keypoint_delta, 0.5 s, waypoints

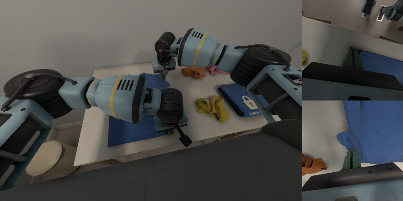R 71 409 462, 6 99 14, -98 8 -19, 4. L 84 435 152, 16 99 2, -97 16 -20, 4. Base. Head -11 54. Camera 1282, 0 81 58, 100 0 0

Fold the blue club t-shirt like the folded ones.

R460477486510495512519497514 L472493494533495507524492505 B500500500 E502500
